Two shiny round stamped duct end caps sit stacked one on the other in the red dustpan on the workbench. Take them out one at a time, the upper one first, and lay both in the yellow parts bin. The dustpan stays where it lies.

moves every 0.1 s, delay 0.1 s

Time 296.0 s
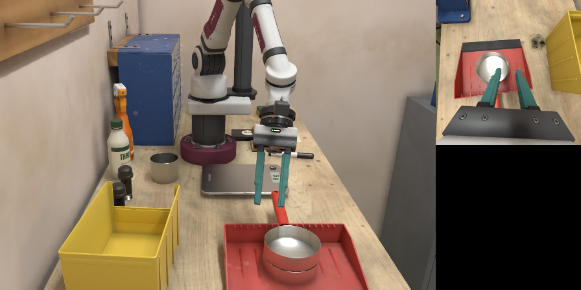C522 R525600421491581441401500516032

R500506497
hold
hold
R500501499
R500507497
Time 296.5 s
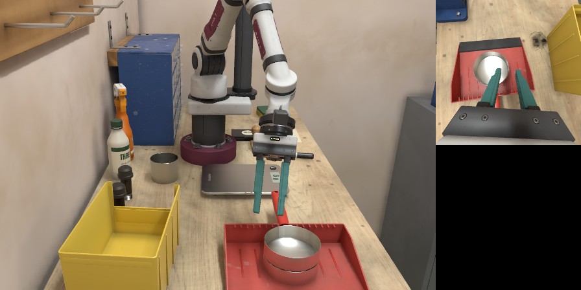C522 R525602420490581442401500517032

R499513495
R498519493
R498522492
R498523492
R499520493
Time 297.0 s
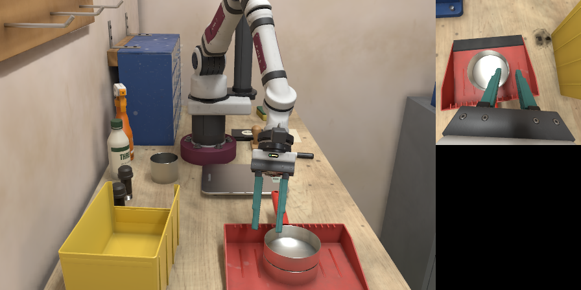C522 R524611417490581442401500517032

R499515494
R500509496
R500504498
hold
hold
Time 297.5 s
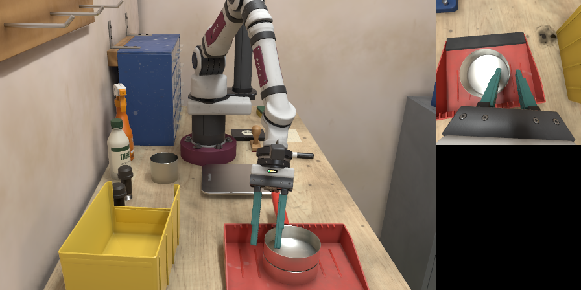C522 R524617415490581442401500517032

R500500500500500500468
hold
hold
hold
hold
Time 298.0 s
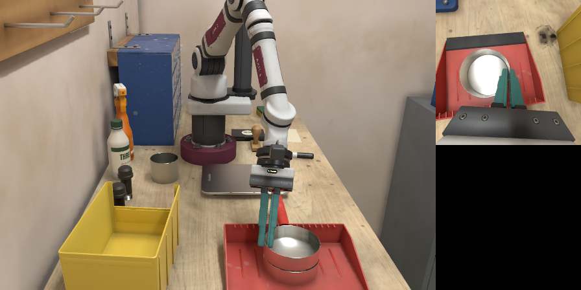C522 R524617415490581442401500517004

hold
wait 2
R500491500
R499480500
R494471500500502500500
R485467500500503500500
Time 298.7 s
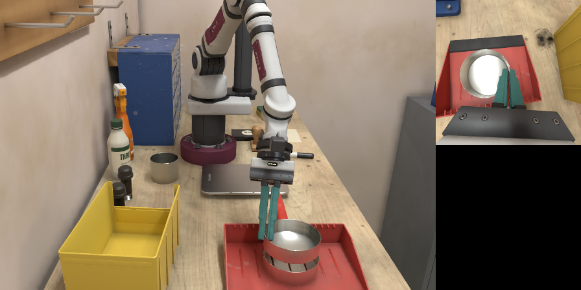C522 R523611415490581442401500517004

R472467500500506500500
R461470500500508500500
R454472501500510500500
R452474502500511500500
R450477503500511501500
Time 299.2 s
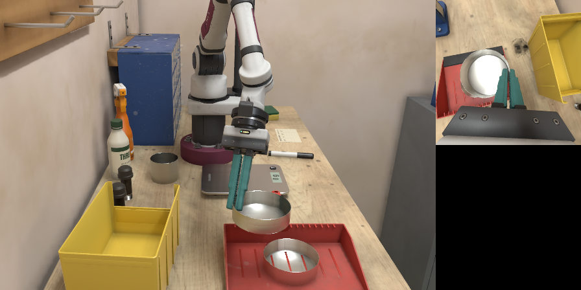C522 R506596415484581444404501529004

R448481503500511501500
R446486504500512501500
R446491504500512501500
R445496505500512501500
R445499505500512501500
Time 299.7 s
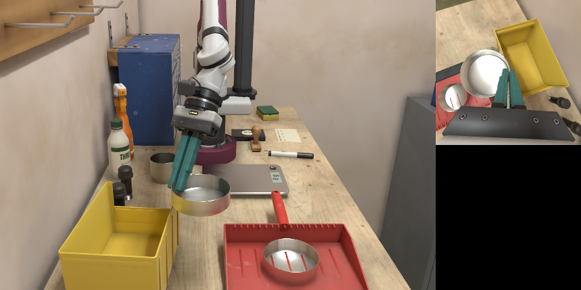C522 R480588416473581448411500546004

R448501506500512500500
R452501506500510501500
R461501506500508501500
R472501504500506501500
R483501502500504500500
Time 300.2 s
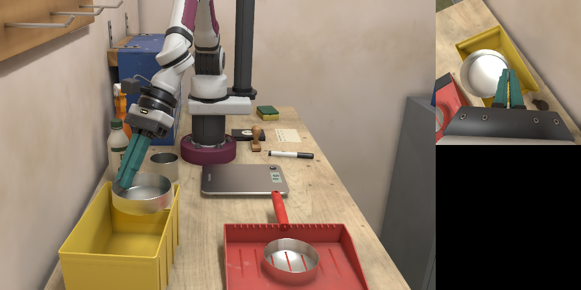C522 R456589419465581453420500561004

R490501501500503500500
R495500501
hold
hold
hold
R501509500
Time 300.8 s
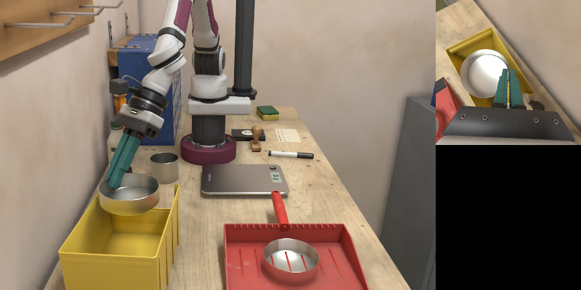C522 R453589419463581455423500563004

R501519500
R500531500
R500539500
R500542500
R501541500
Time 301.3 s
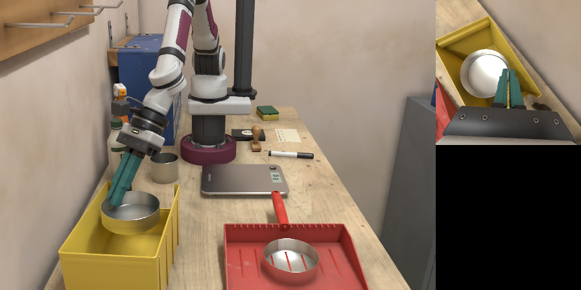C522 R453600419463581455423500563003

R501539500
R501536500
R500529500
R500521500
R500513500
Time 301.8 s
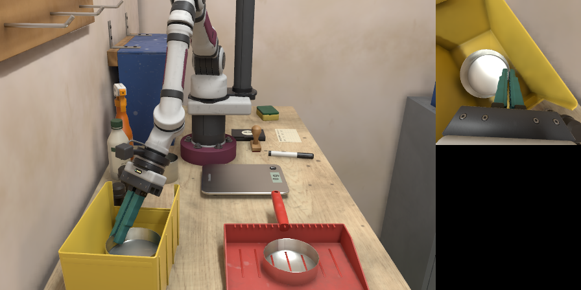C522 R453620419463581455423500563003

R500508500
hold
R500501500
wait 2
R500500500500500500512
hold
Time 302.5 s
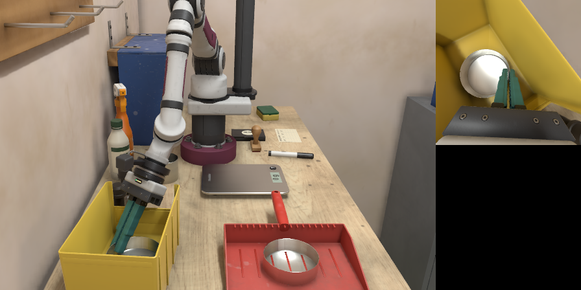C522 R453624419463581455423500563004

hold
hold
hold
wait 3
R500489500
R501477500
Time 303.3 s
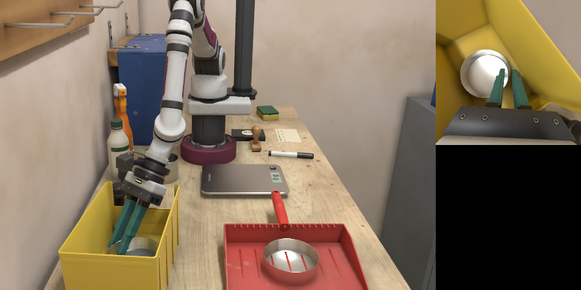C522 R453624419463581455423500563016

R502466500
R504458500500499501500
R509451499500498501500
R516448499500497500503
R526451498500494500500
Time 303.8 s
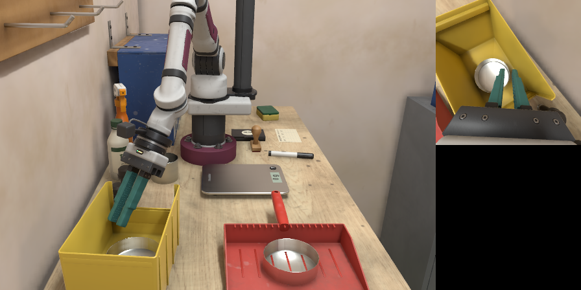C522 R455606419463581454422500562016

R536458497500492500507
R546473497500490500500
R554487497500488500504
R559496498499487500500
R560501499499487500504
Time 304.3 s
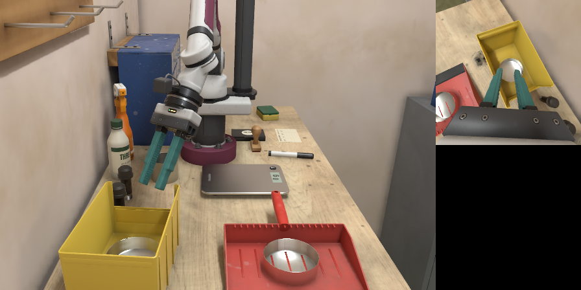C522 R474588418470580448413500550026

R560507500499487500500
R559513501500487499500
R557520501500488499500
R553526502500489499500
R548532502499490499500
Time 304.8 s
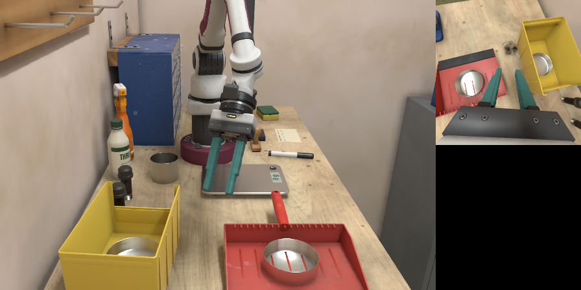C522 R504592419481579442405500530030

R542535502499491499500
R533532502500494500500
R523525502500496500500
R514516501500497499500
R508509501
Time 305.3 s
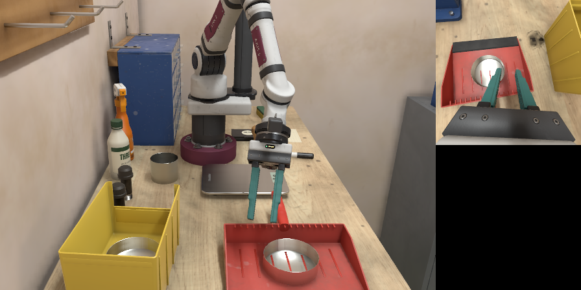C522 R523607420488579440402499519030

R504504500
hold
hold
hold
R499507497
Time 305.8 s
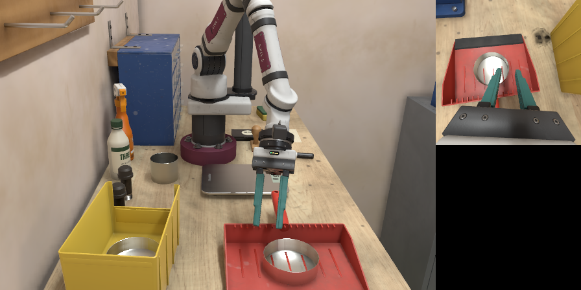C522 R525610420490579440401500517030

R499514494
R499520492
R499522491
R498522491
R498520492
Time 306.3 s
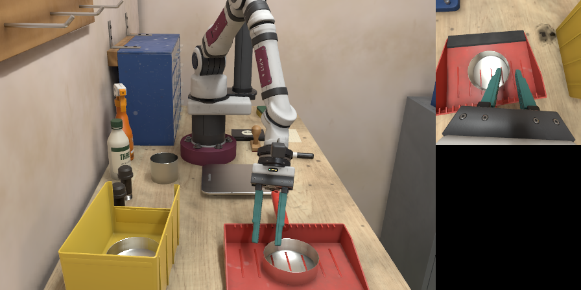C522 R524618417490579440401500517030

R499515493
R499510496
R500504498
hold
hold
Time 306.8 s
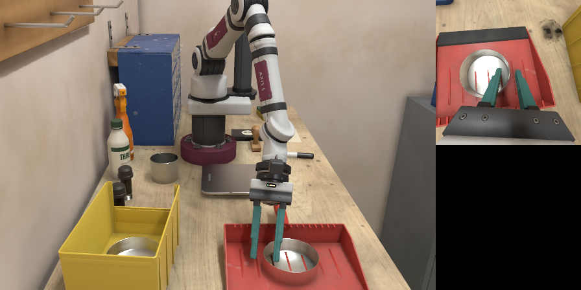C522 R524624415490579440401500517030

R500500500500500500469
hold
hold
hold
hold
hold
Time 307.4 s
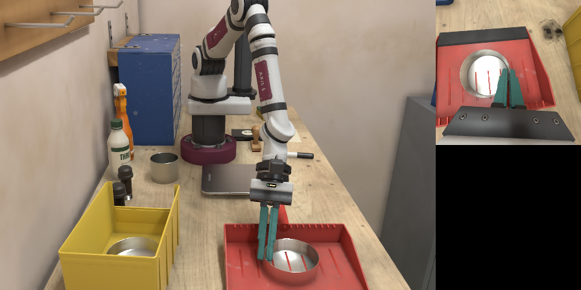C522 R524624415490579440401500517004

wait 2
R500490500
R499480500
R494470500500501500500
R486465500500503500500
R474463500500506500500
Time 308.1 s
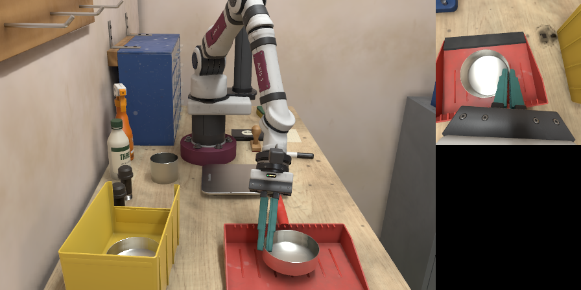C522 R523617415489579439402500517004

R463463501500509500500
R457464502500511500500
R455465502500511501500
R453469503500511501500
R450473504500512501500
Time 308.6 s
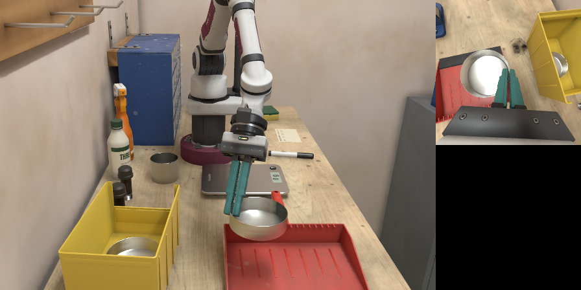C522 R505598415482579441405501531004

R448479505500513500500
R446485505500513501500
R443491505500514501500
R443495506500514501500
R445499507500513501500
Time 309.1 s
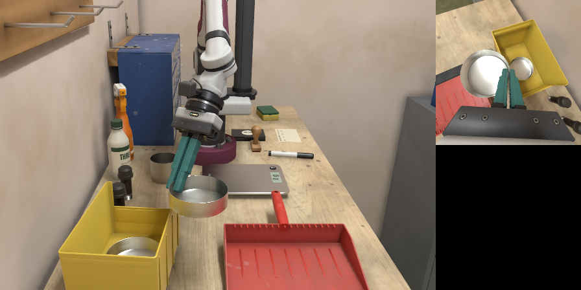C522 R479589417470579447413501550004

R449501507500512501500
R459501506500510501500
R470501505500508500500
R481501504500505500500
R489500502500503501500
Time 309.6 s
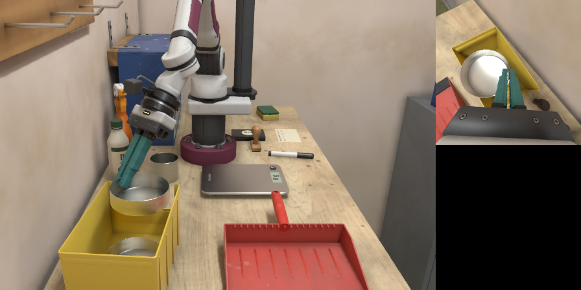C522 R456589419460579453424500565004

R495500501
hold
hold
hold
R500509499
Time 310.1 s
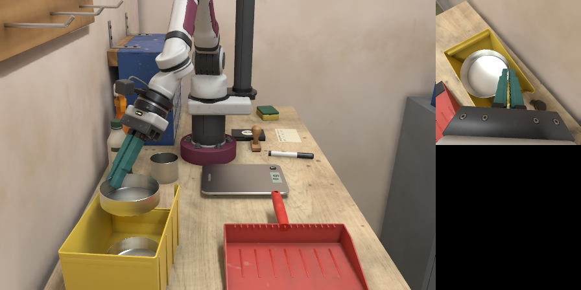C522 R453589420458579455426500567004

R501519499500500499500
R501532499
R501539500
R500541500
R501538500
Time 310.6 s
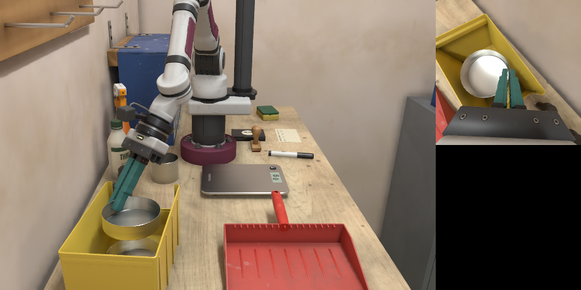C522 R453603419459579455426500567004

R501531500
R501523501
R500514501
R500508501
R500503500
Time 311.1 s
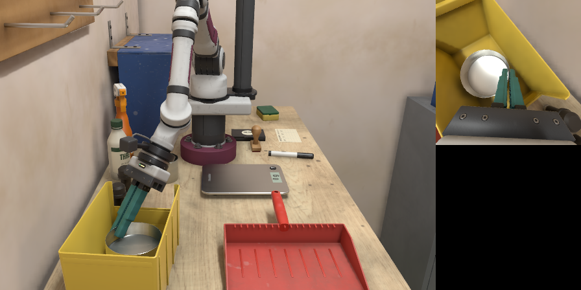C522 R453616419459579455426500567004

hold
hold
R500500500500500500512
hold
hold
hold
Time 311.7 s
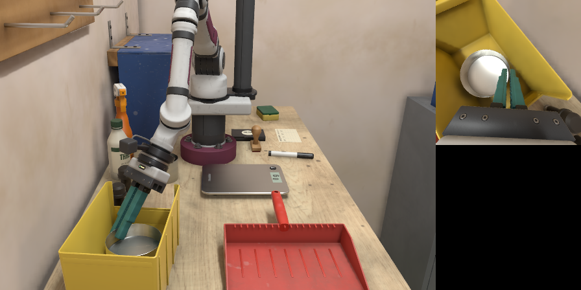C522 R453616419459579455426500567013

R500499500
R500489500
R500478500
R503466503
R507458507500500500508
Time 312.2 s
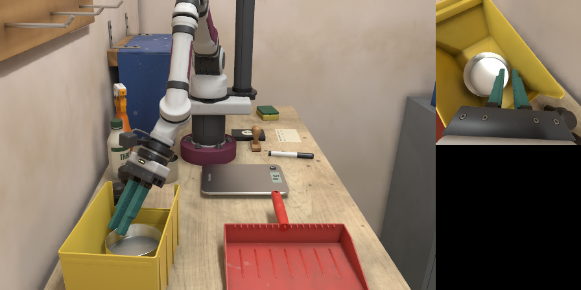C522 R453612419459579455426500567016

R513453514
R519453520500501501540
R521456522499501502539
R520461520499500502540
R515470516499500502528
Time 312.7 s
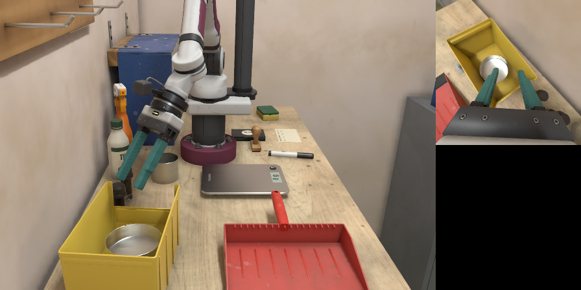C522 R460589427458578453426501567052

R510479511499501502500
R505490506
R501497502500500500500
hold
R500500500
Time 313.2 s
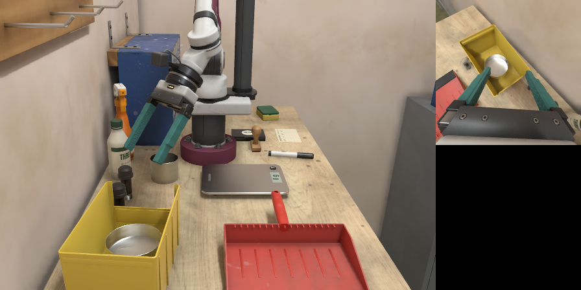C522 R465579432456576452426500567080

hold
hold
hold
hold
hold
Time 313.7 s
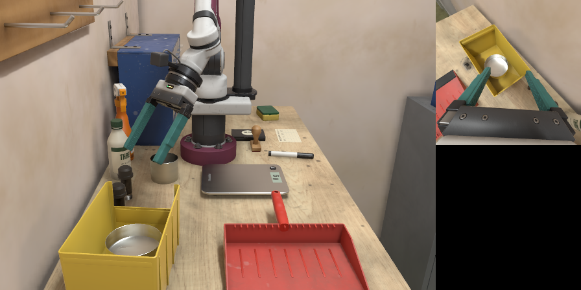C522 R465579432456576452426500567080

hold
hold
hold
hold
hold
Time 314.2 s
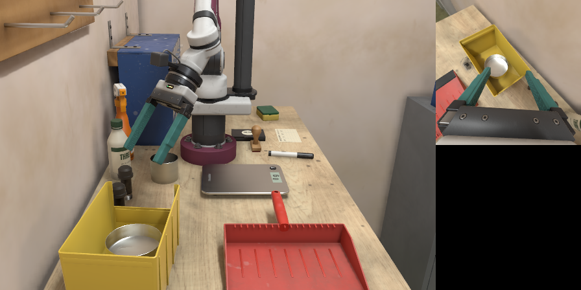C522 R465579432456576452426500567080

done
